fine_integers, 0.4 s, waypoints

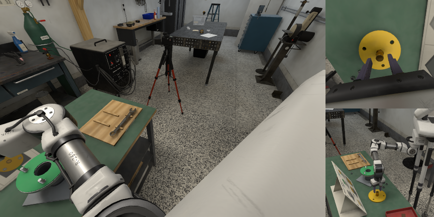R 536 425 68, 0 0 -100, 85 52 0, 45. Base. Camera 237 -49 575, 59 -43 -68, -59 -81 0
53634,42503,6846,-15306,-27410,68,4498,0,0,0

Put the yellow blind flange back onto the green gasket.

53680,42515,4479,-15309,-27407,65,4498,-15,8,4
